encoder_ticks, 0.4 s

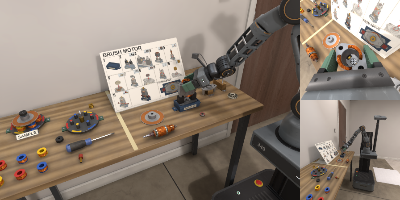R joints 70 16 130 123 35 33, 303 -414 127, 69 -51 -52, -60 -80 -2, 69. Torso joints 433. Base. Camera 777 344 634, -29 -78 -56, -92 39 -6
2849,2235,3532,3451,2442,2426,69,433,0,0,2048

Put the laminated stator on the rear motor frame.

2850,2235,3534,3455,2440,2418,81,433,0,0,2048
